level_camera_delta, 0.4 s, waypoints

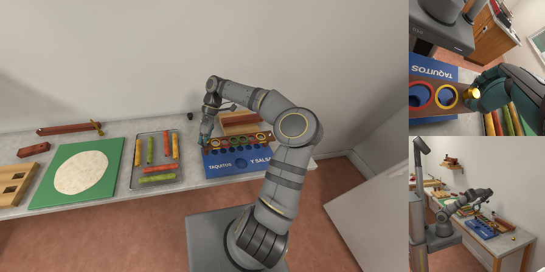R 9 514 407, 0 100 0, -45 0 -89, 20, tips 12 22 104, 18 55 105, 3 54 105. Base. Head -10 50. Camera 629, 0 77 64, 100 0 0

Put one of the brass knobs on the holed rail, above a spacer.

R500503499500532500485t502514496i499489497m501496498 B500500500 E500500
